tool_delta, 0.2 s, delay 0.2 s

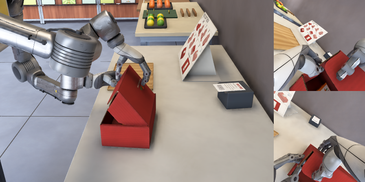R -33 457 1079, -11 99 2, 99 11 -11, 80, tips 10 1 133, 25 96 135, 7 97 135, -11 97 131. L -49 510 1126, 83 26 -48, -50 1 -86, 0, tips 17 -44 134, 26 -59 136, 8 -59 135, -10 -53 129. Base. Camera 627, -1 43 90, 100 3 0

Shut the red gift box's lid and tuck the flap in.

R499522517522501500484t501507500i500500500m500499500r500499500 L494500502498498500500t501466482i494525487m498512494r499503499 B500500500
